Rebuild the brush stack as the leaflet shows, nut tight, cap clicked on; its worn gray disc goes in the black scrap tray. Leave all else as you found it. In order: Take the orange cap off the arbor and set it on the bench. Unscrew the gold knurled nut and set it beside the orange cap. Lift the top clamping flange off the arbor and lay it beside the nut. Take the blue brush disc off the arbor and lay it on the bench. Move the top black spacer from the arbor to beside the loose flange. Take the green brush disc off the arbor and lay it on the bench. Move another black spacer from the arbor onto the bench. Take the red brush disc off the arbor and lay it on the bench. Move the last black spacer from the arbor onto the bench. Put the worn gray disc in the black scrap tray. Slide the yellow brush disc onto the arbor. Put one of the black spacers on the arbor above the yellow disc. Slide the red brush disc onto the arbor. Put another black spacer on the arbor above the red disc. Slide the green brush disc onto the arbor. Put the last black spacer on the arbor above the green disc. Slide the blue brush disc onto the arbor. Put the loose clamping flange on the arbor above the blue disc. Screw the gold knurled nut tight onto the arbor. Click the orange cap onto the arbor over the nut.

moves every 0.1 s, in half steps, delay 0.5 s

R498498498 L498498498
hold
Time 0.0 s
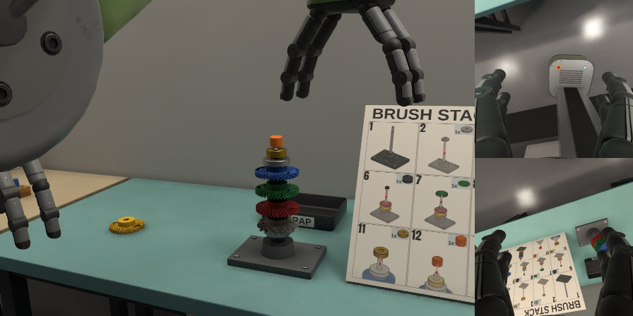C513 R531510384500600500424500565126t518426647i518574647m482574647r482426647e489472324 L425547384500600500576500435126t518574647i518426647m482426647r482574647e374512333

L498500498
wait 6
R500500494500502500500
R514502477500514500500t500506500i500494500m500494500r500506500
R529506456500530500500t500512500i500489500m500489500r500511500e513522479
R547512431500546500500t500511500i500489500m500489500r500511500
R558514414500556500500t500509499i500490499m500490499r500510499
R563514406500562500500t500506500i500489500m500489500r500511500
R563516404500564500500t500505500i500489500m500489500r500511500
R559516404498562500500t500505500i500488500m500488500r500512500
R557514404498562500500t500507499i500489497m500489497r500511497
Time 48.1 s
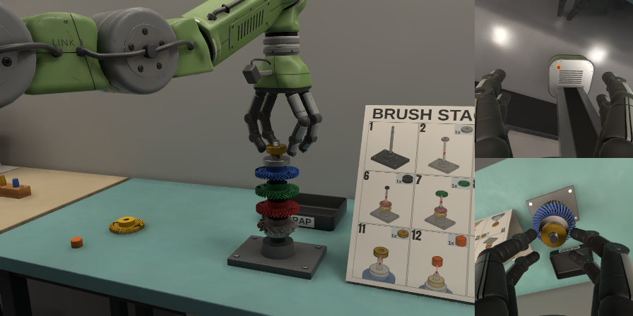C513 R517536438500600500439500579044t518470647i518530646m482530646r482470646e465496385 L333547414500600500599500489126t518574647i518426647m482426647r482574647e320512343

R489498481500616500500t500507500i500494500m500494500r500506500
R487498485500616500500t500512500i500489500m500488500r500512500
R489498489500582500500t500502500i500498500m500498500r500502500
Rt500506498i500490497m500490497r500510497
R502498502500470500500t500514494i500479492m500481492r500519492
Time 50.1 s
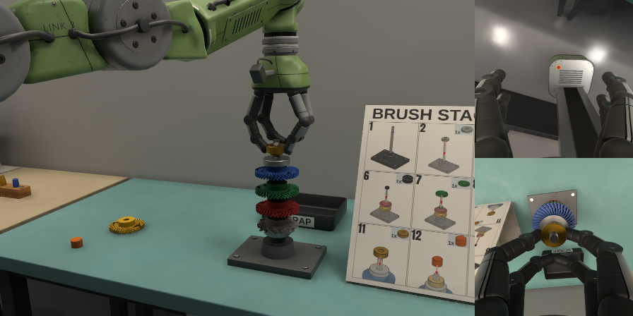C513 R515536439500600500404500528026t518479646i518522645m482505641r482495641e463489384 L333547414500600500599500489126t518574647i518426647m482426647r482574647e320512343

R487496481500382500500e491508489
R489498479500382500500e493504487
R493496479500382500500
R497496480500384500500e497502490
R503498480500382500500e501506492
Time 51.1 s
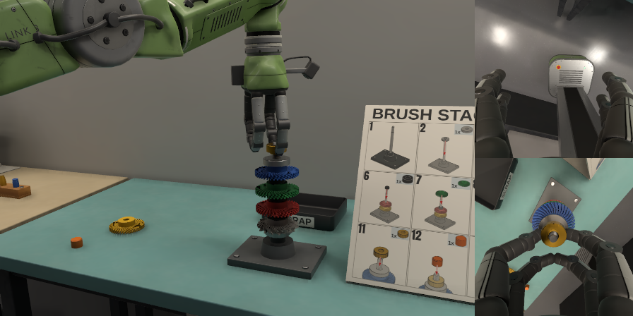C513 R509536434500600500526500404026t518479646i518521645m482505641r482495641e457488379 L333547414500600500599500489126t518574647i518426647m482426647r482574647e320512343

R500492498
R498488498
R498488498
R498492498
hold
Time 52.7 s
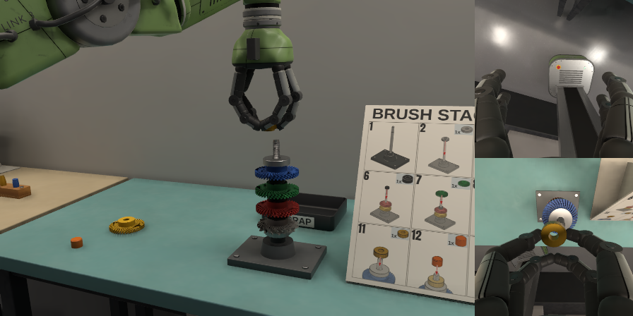C513 R507525432500600500592500462026t518479646i518521645m482505641r482495641e455483377 L333547414500600500599500489126t518574647i518426647m482426647r482574647e320512343

R417558510500512502500
R417558510500510500500e465556490
R417558512500510500500
R419558510500510502500
R419556510500512502500
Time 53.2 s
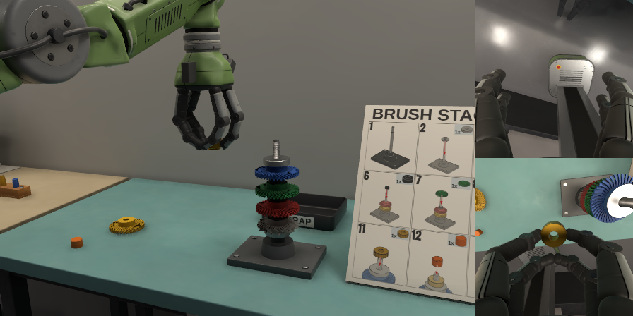C513 R483535435501600500587499451026t518479646i518521645m482505641r482495641e442493373 L333547414500600500599500489126t518574647i518426647m482426647r482574647e320512343

R419558510500512500500e471534490
R419558512502510500500
R419558510502510500500
R421558511500510500500
R427558509502510502500
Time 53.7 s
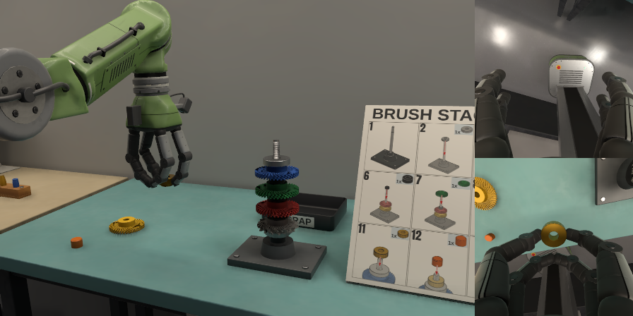C513 R460552439501600500582499443026t518479646i518521645m482505641r482495641e432507370 L333546414500600500599500489126t518574647i518426647m482426647r482574647e320512343

R445560506502508502500
R466560504t500517494i500476491m500489495r500510495
R484552503502502500500t500506499i500491498m500496499r500504499
R496540500t500499500i500501500m500501500r500499500
R502522498r500499500
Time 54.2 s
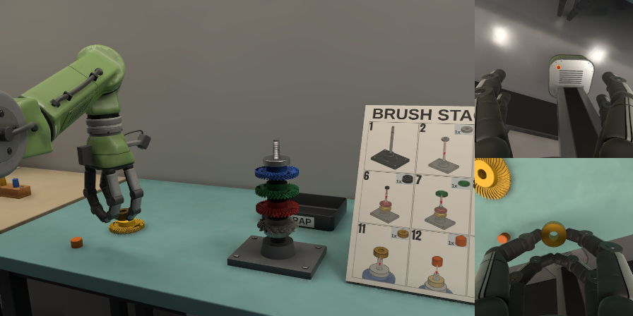C513 R438568442501600499575499434026t518479646i518521645m482505641r482495641e424517368 L333547414500600500599500489126t518574647i518426647m482426647r482574647e320512343

Rt500499499i500501499m500501499r500499499
Rt500498500i500501500m500502500r500498500
Rt500494500i500505500m500508501r500492501
Rt500491501i500508501m500517504r500483504
Rt500490500m500517504r500483504
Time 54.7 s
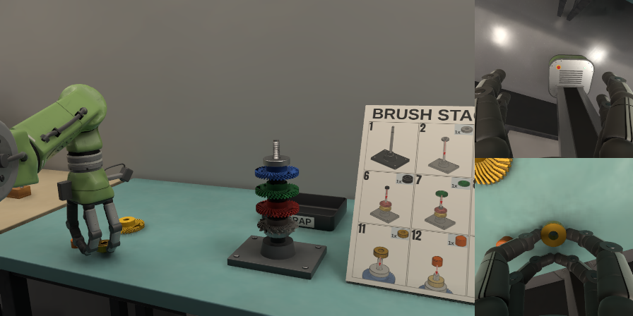C513 R430584444500600499573499431030t518477646i518523646m482507641r482493641e422524368 L333547414500600500599500489126t518574647i518426647m482426647r482574647e320512343

Rt500491501m500513504r500486504
Rm500508502r500492502
R500484498t500494500i500509500m500510501r500490501
R502460498t500494500i500510501r500490501
R516438497500502500500t500499500i500505500m500506500r500493500
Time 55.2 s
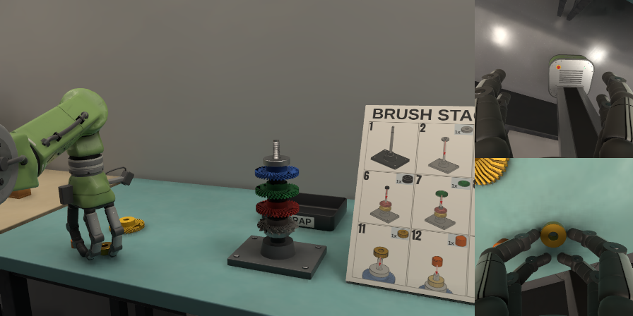C513 R430584444500600500573500431039t518472646i518528646m482515643r482485643e422524367 L333547414500600500599500489126t518574647i518426647m482426647r482574647e320512343

R535430492500504500500t500503500i500499500m500503500r500497500
R553430490500506500500
R571432489498508500500
R579436487498510500500
R581436488498510500500
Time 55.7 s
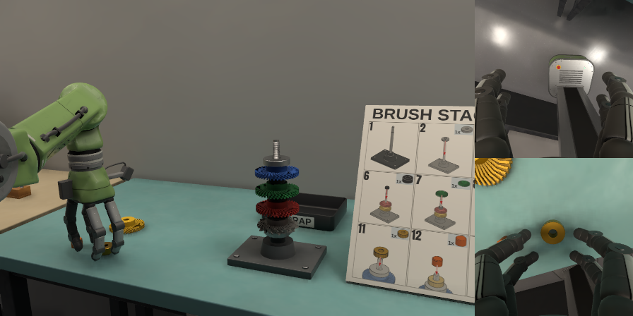C513 R430581444500600500573500431060t518461647i518537647m482533646r482467647e422523367 L333547414500600500599500489126t518574647i518426647m482426647r482574647e320512343

R581436488500508500500
R579436487500508500500
R579436487498510500500
R579436487498510498500
R579436487500508498500
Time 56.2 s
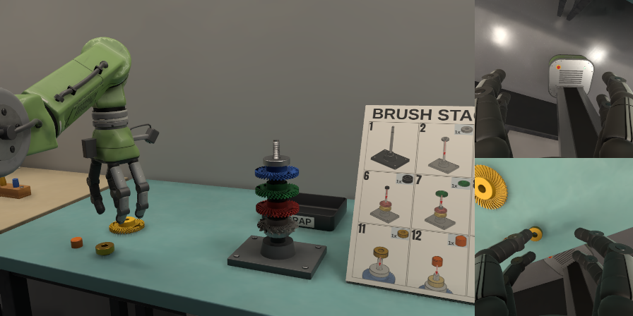C513 R445562442500600500568500427057t518464647i518536647m482535646r482464647e427515368 L333547414500600500599500489126t518574647i518426647m482426647r482574647e320512343

R579436487500508498500
R579436487500510500500
R579438487500510500500
R581442488500510498500
R585446486500510498500
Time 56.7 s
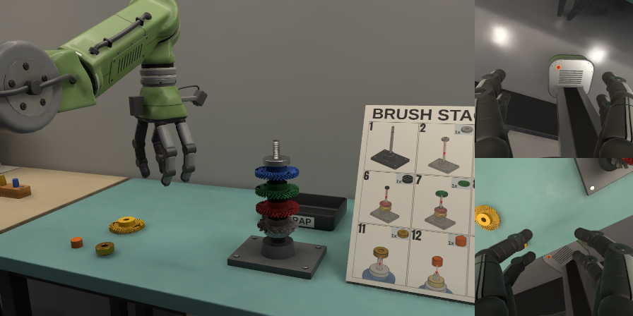C513 R467545439500600500561500421056t518464647i518536647m482535646r482464647e435503372 L333547414500600500599500489126t518574647i518426647m482426647r482574647e320512343

R587460484500510498500
R587478484500510498500
R567508489500508498500
R536536494
R512554497
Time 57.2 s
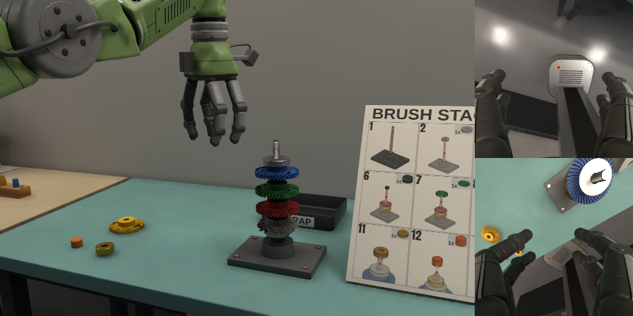C513 R490529436499600500554500416056t518464647i518536647m482535646r482464647e447490376 L333547414500600500599500489126t518574647i518426647m482426647r482574647e320512343

R500558498t500501500i500499500m500499500r500501500
R494554498t500507500i500493500m500494500r500507500
R494546498t500512500i500488500m500488500r500512500
R498530498t500512500i500488500m500488500r500512500
Rt500502500i500498500m500499500r500502500
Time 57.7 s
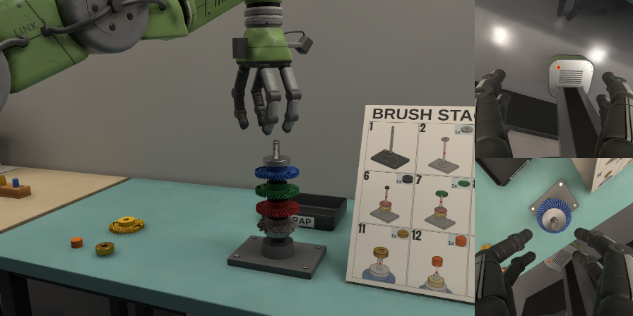C513 R509527433499600499548500412056t518464647i518536647m482535646r482464647e459486379 L333547414500600500599500489126t518574647i518426647m482426647r482574647e320512343

R498500498t500503499i500494498m500497499r500504499
Rt500508497i500487496m500491497r500509497
Rt500512496i500483495m500486496r500514495
Ri500484495r500510496
Rt500514497i500481495m500492498r500508498
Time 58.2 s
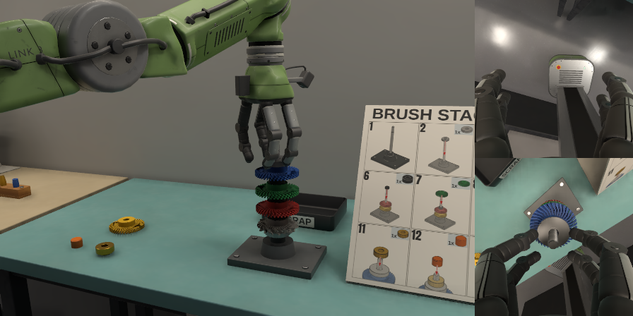C513 R510540433500600500548500412040t518472647i518528647m482526646r482474647e458495379 L333547414500600500599500489126t518574647i518426647m482426647r482574647e320512343

R498480498
R498458498
R496438498
R492428497500502500500
R468442502500504500500
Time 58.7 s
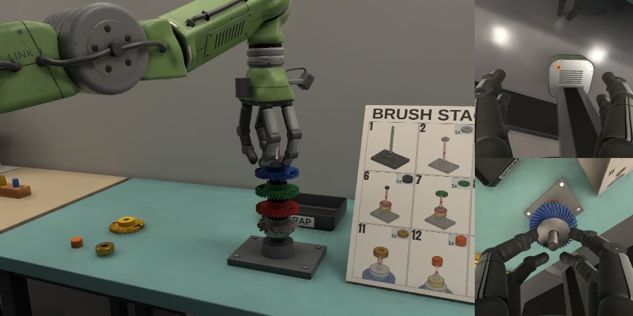C513 R510541433500600500548500412038t518473646i518527646m482514643r482486642e458496379 L333547414500600500599500489126t518574647i518426647m482426647r482574647e320512343

R433470505500508500500
R413506508500512500500
R407534510500512502500
R411556508498512502500
R419568506498510502500
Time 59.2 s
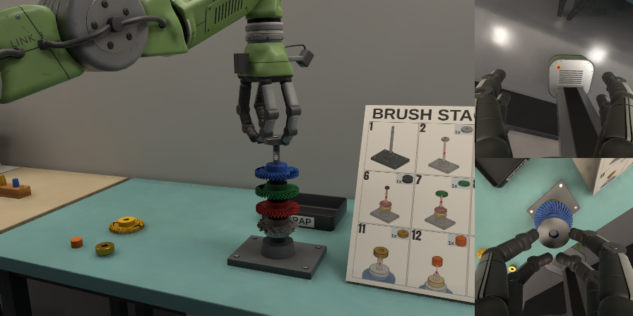C513 R509529433500600500547500412038t518474647i518527647m482510642r482490642e458488379 L333547414500600500599500489126t518574647i518426647m482426647r482574647e320512343

R425572507500510502500
R427572505500510500500
R427572505500510500500
R425572507500510502500e465548484
R425572507500510502500
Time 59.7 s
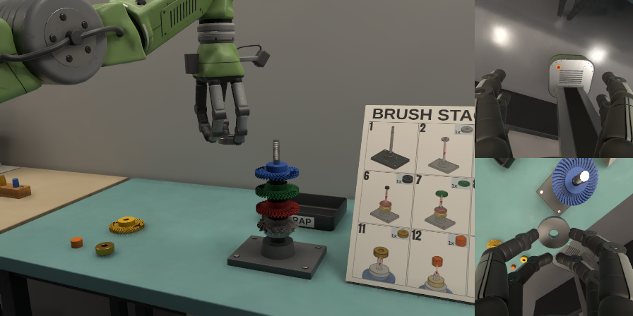C513 R488533435501600500539500408038t518474647i518527647m482510642r482491642e446494375 L333547414500600500599500489126t518574647i518426647m482426647r482574647e320512343

R427572505500510500500
R429572505502508500500
R431572505502508500500
R446570504500508500500
R464568502t500512496i500483495
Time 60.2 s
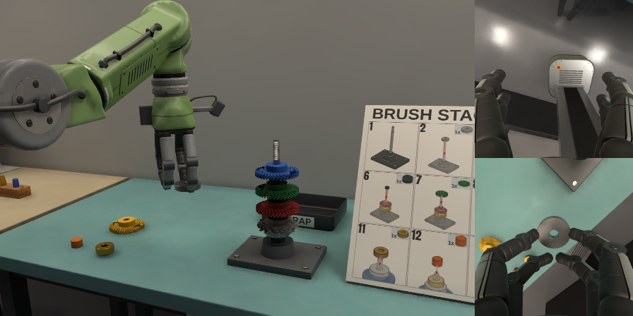C513 R466555438500600499529500404038t518474647i518527647m482510642r482491642e433513370 L333547414500600500599500489126t518574647i518426647m482426647r482574647e320512343

R480560501502502500500t500505498i500492498
R492548499t500499500i500501500
R500528498t500499500m500501500r500499500
Rt500499500i500502500m500502500r500498500
R500500498t500498500i500502500m500503500r500497500
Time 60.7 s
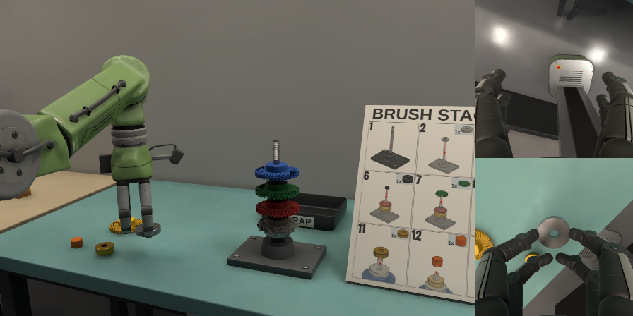C513 R450573439500600499522499402038t518474647i518527647m482510642r482491642e428523367 L333547414500600500599500489126t518574647i518426647m482426647r482574647e320512343

Rt500496500i500504500m500505501r500495501
Rt500490500i500510500m500518503r500482503
Ri500512500m500520504r500479504
R500500498t500495500i500512500m500517503r500482503
R502502498t500500499m500510502
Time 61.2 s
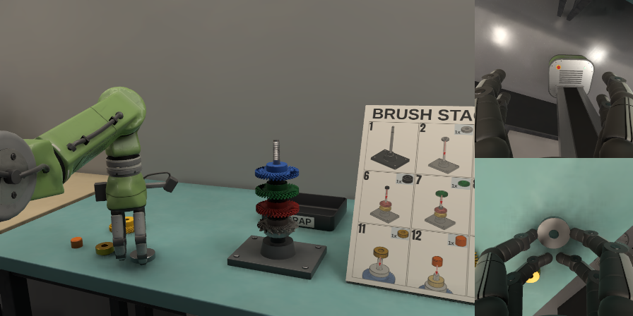C513 R448584440500600500521500402042t518471647i518529647m482510642r482490642e427527366 L333547414500600500599500489126t518574647i518426647m482426647r482574647e320512343

Rt500502500i500506500r500495501
R500502496t500502500i500503500m500503500
Rm500503500r500497500
Ri500497500m500504500
R498498498i500496500r500497501
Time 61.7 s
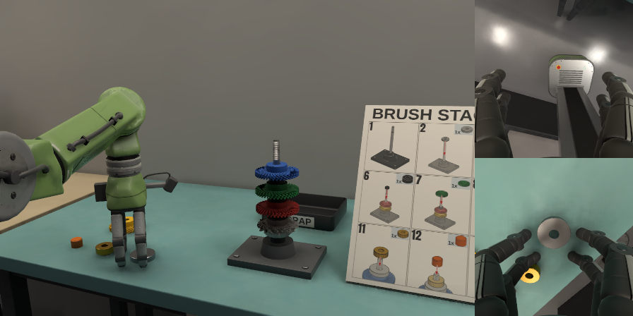C513 R448584440500600500521500402062t518462647i518540647m482530646r482469646e427527366 L333547414500600500599500489126t518574647i518426647m482426647r482574647e320512343

R494478496500502498500i500495500r500497501
R496452494503502492500i500496500m500500501r500499500
R517436491503504480500i500495500m500499500r500501500
R539432491504506472500
R555436492504508466500
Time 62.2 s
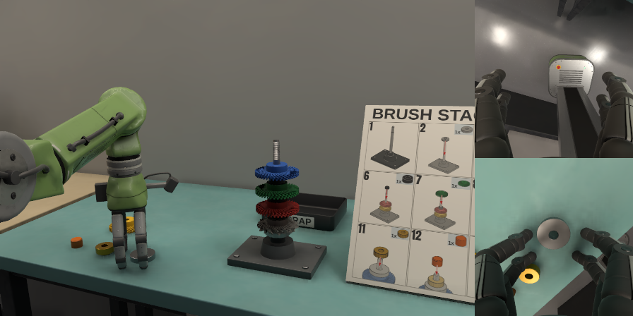C513 R448584440500600500521500402064t518464647i518544646m482535646r482465646e427527366 L333547414500600500599500489126t518574647i518426647m482426647r482574647e320512343

R565442492504508464500
R567446495505508462500
R567448495505508462500t500503500i500497500m500497500r500503500
R565448494503508462500
R565446492503508462500t500506499i500491499m500491499r500509499
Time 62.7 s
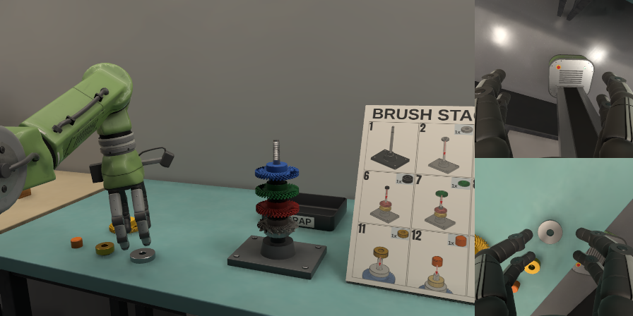C513 R452572438513599503518500402057t518464647i518537646m482536647r482464647e425524363 L333547414500600500599500489126t518574647i518426647m482426647r482574647e320512343

R565448494503508462500t500501500i500499500m500499500r500501500
R563450494503508462500t500504499i500495499m500495499r500506499
R563450494501508462500t500500501i500501500m500501500r500499500
R565450494501508462500
R565450494501508460500m500502501
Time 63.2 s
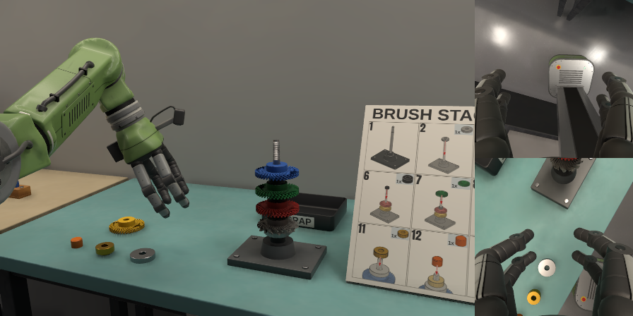C513 R472555437548587504509500400051t518467647i518534647m482533646r482466647e425522362 L333547414500600500599500489126t518574647i518426647m482426647r482574647e320512343

R565458494500508464500t500499500i500501501
R567474495500506472500
R567492495499504480500
R562508496
R554520498t500504500i500496500m500496500r500503500
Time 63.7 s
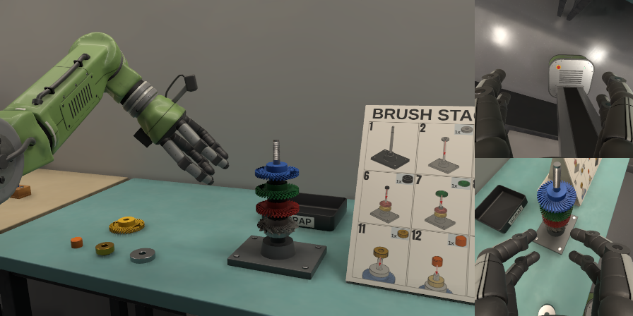C513 R489542436573568502502500400046t518469647i518531646m482530646r482470646e425523364 L333547414500600500599500489126t518574647i518426647m482426647r482574647e320512343

R544520497t500510500i500491500m500491500r500509500
R536516496t500513500i500487500m500488500r500512500
R520510497t500512500i500487500m500488500r500512500
Rt500506500i500494500m500495500r500503501
Rt500501499i500498499m500497499r500502499
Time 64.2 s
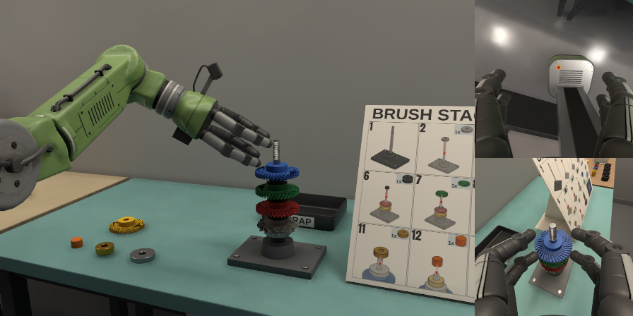C513 R509537435586550497497499400047t518468647i518532647m482531647r482469646e430524367 L333547414500600500599500489126t518574647i518426647m482426647r482574647e320512343

Rt500503498i500495497m500492497r500507497
Rt500507497i500490496m500487496r500513496
Rt500508497i500489496m500484495r500515495
hold
hold
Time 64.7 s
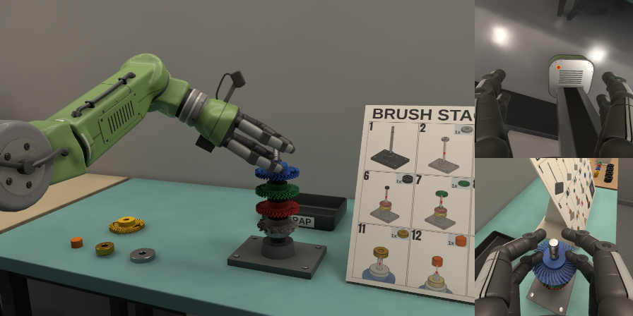C513 R515540435587550497497500400018t518483647i518518647m482523648r482477647e431525367 L332547414500600500599500489126t518574647i518426647m482426647r482574647e320512343

R500482496i500499500
R500460496
R500442498
R498434498
R496428502
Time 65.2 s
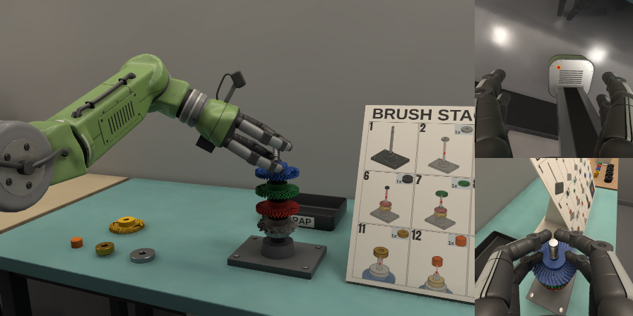C513 R515540435587550498497500400000t518491643i518507642m482522647r482478646e431525367 L333547414500600500599500489126t518574647i518426647m482426647r482574647e320512343

R489434509500496498500
R470462530500488500500
R448490553500482500500
R442518562500480500500
R442540560500478500500
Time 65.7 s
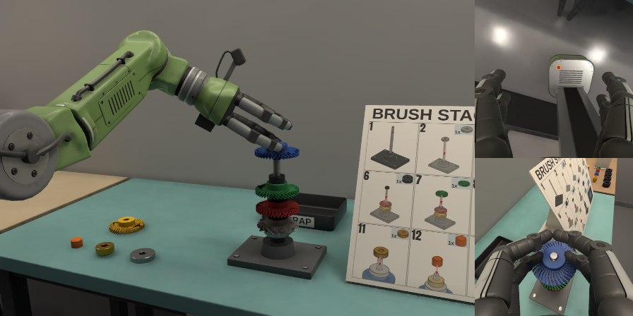C513 R515529435586550498497500400000t518491643i518506642m482522647r482478646e432521369 L333547414500600500599500489126t518574647i518426647m482426647r482574647e320512343

R446552556500480500500
R448558553502480500500
R450562551502480500500
R450564551502480500500
R450562551500480500500
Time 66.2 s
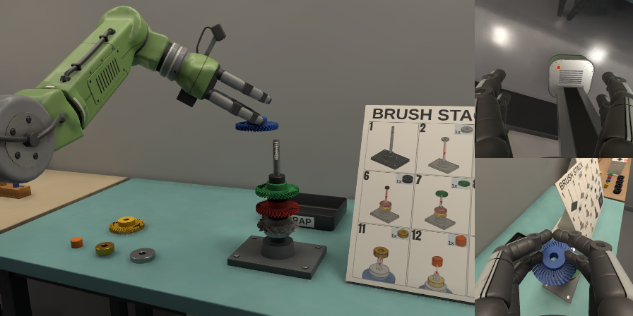C513 R506522445586550508509500400000t518491643i518506642m482522647r482478646e430519372 L333547414500600500599500489126t518574647i518426647m482426647r482574647e320512343

R450564551500480500500
R452564551502480500500
R452564551502482502500
R452562551500482500500
R450562551500480500500
